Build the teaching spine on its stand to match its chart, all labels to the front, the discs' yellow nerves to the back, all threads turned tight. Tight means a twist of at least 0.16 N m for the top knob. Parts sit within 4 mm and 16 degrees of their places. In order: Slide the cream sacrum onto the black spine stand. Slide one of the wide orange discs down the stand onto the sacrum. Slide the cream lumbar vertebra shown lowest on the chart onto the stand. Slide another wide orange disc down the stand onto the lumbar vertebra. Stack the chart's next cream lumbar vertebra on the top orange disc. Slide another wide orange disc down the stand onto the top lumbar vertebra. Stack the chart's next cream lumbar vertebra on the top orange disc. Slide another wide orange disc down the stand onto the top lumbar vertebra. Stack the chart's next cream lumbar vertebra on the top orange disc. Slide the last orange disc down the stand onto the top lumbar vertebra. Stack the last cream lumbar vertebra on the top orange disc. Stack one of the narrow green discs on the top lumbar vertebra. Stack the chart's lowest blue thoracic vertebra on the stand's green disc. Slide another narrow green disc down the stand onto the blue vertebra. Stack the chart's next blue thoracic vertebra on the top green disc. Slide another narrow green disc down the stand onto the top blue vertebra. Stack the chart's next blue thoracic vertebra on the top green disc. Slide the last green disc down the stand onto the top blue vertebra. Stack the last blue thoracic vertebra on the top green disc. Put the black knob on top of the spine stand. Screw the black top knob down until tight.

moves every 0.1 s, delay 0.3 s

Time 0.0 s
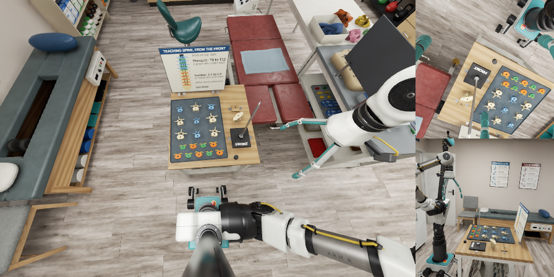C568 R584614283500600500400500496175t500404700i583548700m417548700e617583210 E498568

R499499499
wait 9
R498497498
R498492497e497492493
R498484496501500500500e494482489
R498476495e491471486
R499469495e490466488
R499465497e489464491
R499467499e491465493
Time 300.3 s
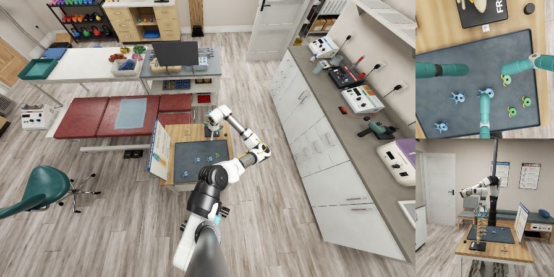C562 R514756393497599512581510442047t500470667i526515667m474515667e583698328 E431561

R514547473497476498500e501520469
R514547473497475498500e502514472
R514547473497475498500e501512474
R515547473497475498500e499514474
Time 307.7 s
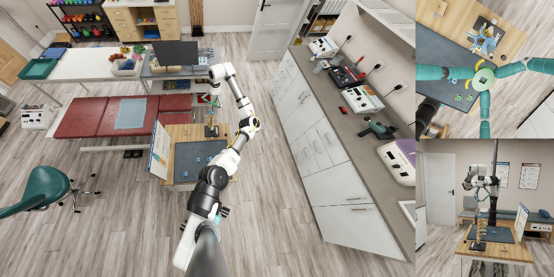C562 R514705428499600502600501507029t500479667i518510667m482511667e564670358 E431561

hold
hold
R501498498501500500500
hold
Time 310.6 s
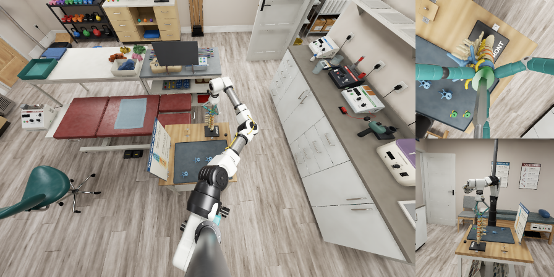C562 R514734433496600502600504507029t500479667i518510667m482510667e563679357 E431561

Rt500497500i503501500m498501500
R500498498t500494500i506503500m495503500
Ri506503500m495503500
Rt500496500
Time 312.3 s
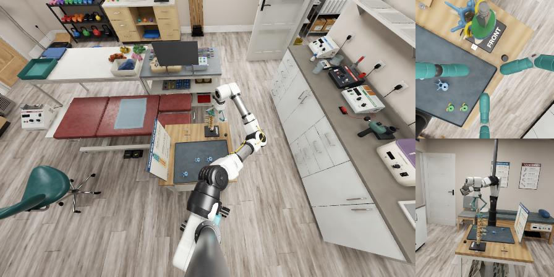C562 R524731416496599511600503506047t500470667i526515668m475514668e576687343 E431561

R484555456496518501500e499532471
R481556458495518501500e494531476
R481556458495518501500e492532476
R481556458495518501500e491530475
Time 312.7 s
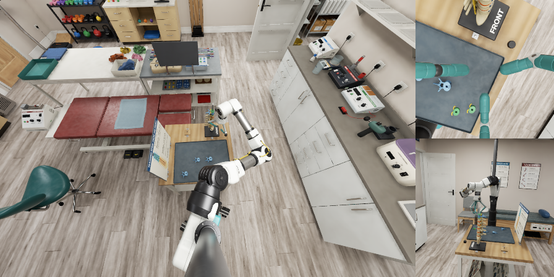C562 R526744400497599516600504493047t500470667i526515668m475514668e584699325 E431561

R481556458495519501500e490530474
R481556458495519501500e488530473
R482556458495519501500e487531472
R482556458495519501500e485531470
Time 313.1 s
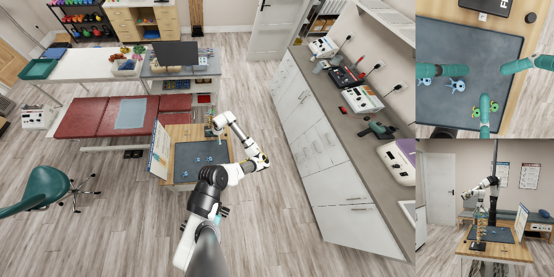C562 R521763386499599511596504472047t500470667i526515668m475514668e583709316 E431561

R482556458495518501500e484530469
R482554459495518501500e482528469
R483551461496517501500e482526470
R485543467497514501500e484521474
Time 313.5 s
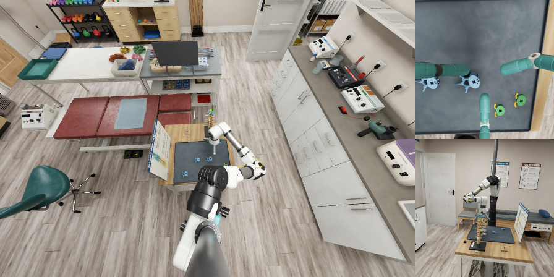C562 R515781373500600506588503452047t500470667i526515668m475514668e579718307 E431561

R488534474497511500500e486517479
R492520484498507500500e491510488
R496510491
hold
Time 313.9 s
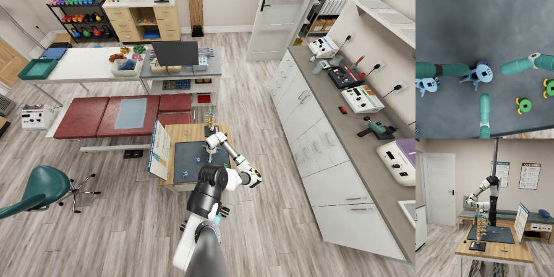C562 R510798361500600501578501437047t500470667i526515668m475514668e574727296 E431561

hold
hold
hold
hold
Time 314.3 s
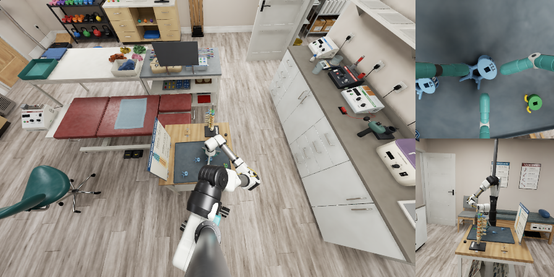C562 R509802358500600500575500433047t500470667i526515668m475514668e572730293 E431561

R500507499500501500500
R501515499
R500522498500502500500
R500524498
R499521498
R500517499
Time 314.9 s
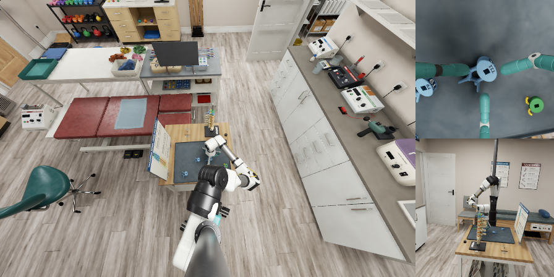C562 R510805358500600500574500433047t500470667i526515668m475514668e572730293 E431561

R500511500
hold
hold
R499499499
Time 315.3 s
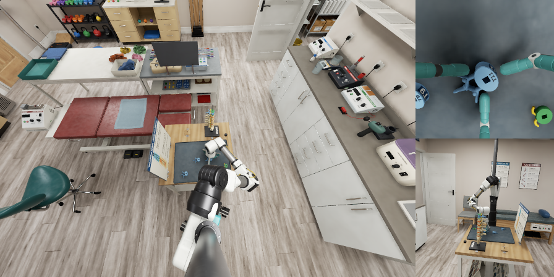C562 R510812357500600500573500432047t500470667i526515668m475514668e570731292 E431561

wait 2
Rt500505501i495498500m505498500
hold
Rt500505500i495498500m504497500
Rt500505500i496497500m504497500
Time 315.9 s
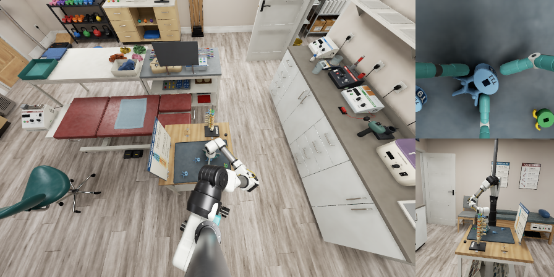C562 R510813358500600500573500432047t500470667i526515668m475514668e570731291 E431561

Rt500505500i496497500m504497500
Rt500505500i496497500m504498500
Rt500502499i498499499m502499499
Rt500505496i494497496m506497496
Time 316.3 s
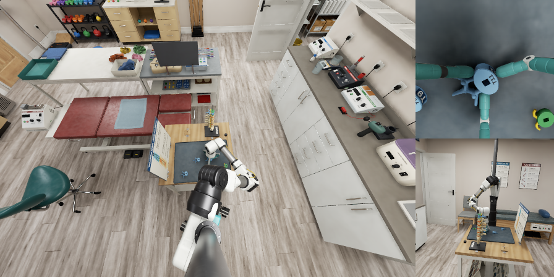C562 R510813358500600500573500432033t500477668i520511668m480511668e570731291 E431561

Rt500508495i491495494m509494494
Rt500508495i490494494m510494494
R499494499i491494495m509494495e499502500
R499485499t500507497e501500501
R499471501e503497505
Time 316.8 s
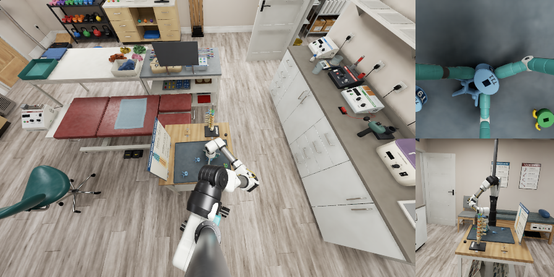C562 R510813358500600500573500432029t500479667i518511667m482511667e570731291 E431561

R500458503501500500500e507493510
R500447510501501500500e514484523
R501440517502502500500e518477534
R501437524502503500500e516475541
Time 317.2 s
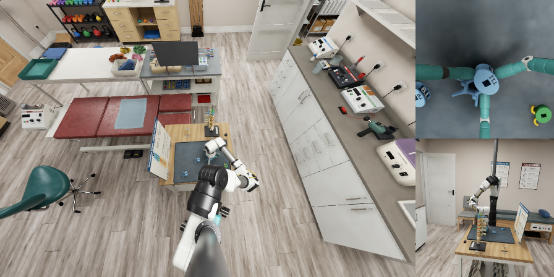C562 R510809357500600500573500432029t500479666i518511667m482510667e571731291 E431561

R502437528502503500500e517469546
R501437530502503500500e512472545
R501437532503504500500e509472544
R501437533503504501500e509467544
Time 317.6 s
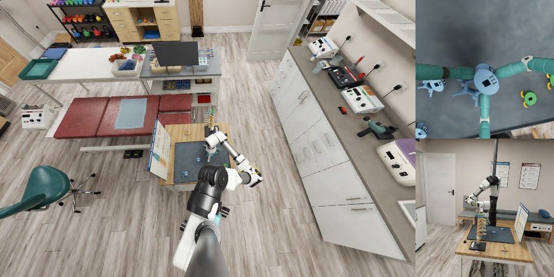C562 R510791363500600502572502431029t500479666i518511667m482510667e575725299 E431561

R501437533503504501500e507467543
R502437532503503500500e502470541
R501437532503504500500e501468540
R501437532503504500500e501464539
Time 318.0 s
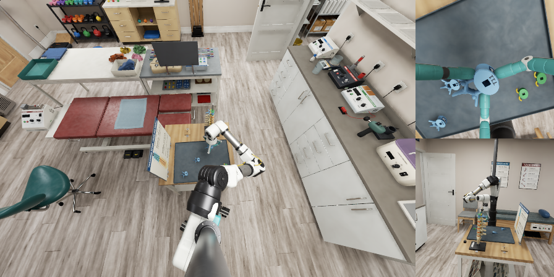C562 R511771373499600505569504428029t500479666i518511667m482510667e579716313 E431561

R501437532503504500500e499465538
R501437532503504500500
R501437532503503500500
R501437532504504500500
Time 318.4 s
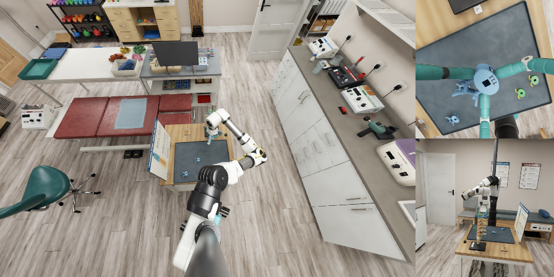C562 R512751384499600508566507425029t500479666i518511667m482510667e580705326 E431561

R501437532504504500500
R501438533503504500500e490466532
R501440536502504500500e491457532
R501446542500504500500e488452533
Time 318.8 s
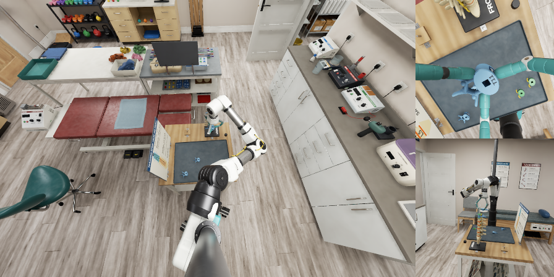C562 R512731395499599512563510423029t500479666i518511667m482510667e578696337 E431561

R500454550497504500500e481452535
R500467557494503500500e474455536
R499480560491503499500e466459537
R499491556491503499500e462469534
